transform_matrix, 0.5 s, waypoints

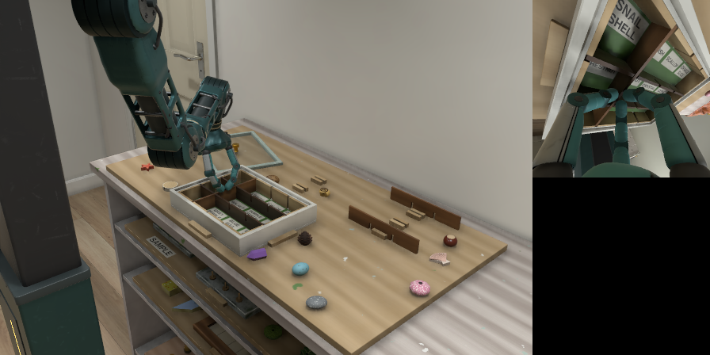R 393 216 70, -5 -46 -89, 7 -89 45, 9, tips 0 -14 151, 10 6 151, -10 6 150. Base. Camera -258 -804 694, 55 71 -45, 79 -62 -1
matrix: 0.996 0.067 -0.055 0.393 0.035 -0.890 -0.455 0.216 -0.079 0.452 -0.889 0.070; gripper: 0.009; thumb: 0.000 -0.014 0.151; index: 0.010 0.006 0.151; middle: -0.010 0.006 0.150
base: 0.000 0.000 0.000

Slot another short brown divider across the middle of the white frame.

matrix: 0.994 -0.068 -0.082 0.410 -0.096 -0.903 -0.418 0.186 -0.046 0.424 -0.905 0.105; gripper: 0.028; thumb: 0.000 -0.022 0.153; index: 0.020 0.011 0.153; middle: -0.020 0.011 0.152
